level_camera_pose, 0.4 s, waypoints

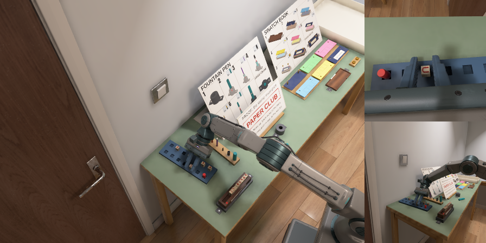R -61 1353 718, -44 69 -57, -80 -1 61, 23. Base. Camera 1389, -6 81 58, 100 7 0
R485838430456569443420499561023 B500500500

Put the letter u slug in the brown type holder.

R485838430457570443421501561000
